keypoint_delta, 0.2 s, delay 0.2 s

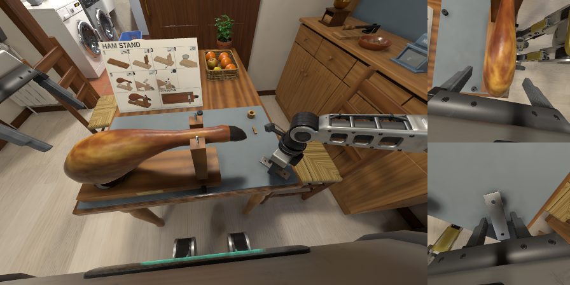R 224 477 250, 0 100 0, 69 0 72, 50. L -320 219 217, 42 91 1, 2 0 -100, 110. Base. Head -5 53. Camera 1265, 0 80 60, 100 0 0

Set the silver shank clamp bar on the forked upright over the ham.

R500502500528500529472500472 B500500500
